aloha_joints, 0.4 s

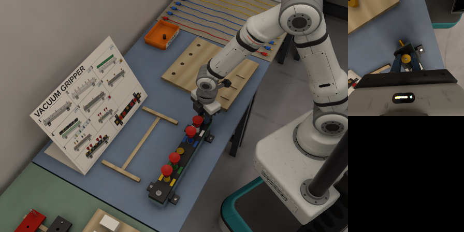R joints -41 24 128 -1 28 128, 364 267 77, 0 -1 -100, -100 -8 0, 24. Torso joints 488. Base. Camera -238 788 1177, 49 -32 -81, -54 -84 0
[-0.724, 0.418, 2.233, -0.015, 0.492, 2.232, 0.22, 0.488, 0.000, 0.000, 0.000]

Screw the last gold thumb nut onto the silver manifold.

[-0.721, 0.417, 2.231, 0.002, 0.496, 2.221, 0.31, 0.489, 0.000, 0.000, 0.000]
